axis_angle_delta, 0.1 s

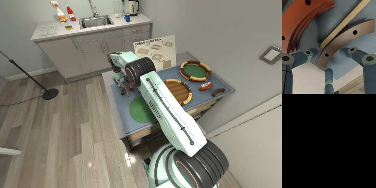R 661 123 44, -1 0 -100, -24 97 0, 50, tips 0 -33 146, 28 16 147, -29 17 147. Base. Head -22 53. Camera 38 182 696, 56 -23 -80, -37 -93 0

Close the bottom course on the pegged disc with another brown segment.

position: 0.0 -0.1 -0.6; rotation: 0.40 0.00 0.92 0.3; gripper: 4.7; thumb: 0.0 0.1 0.0; index: -0.1 0.0 0.0; middle: 0.1 -0.1 0.0
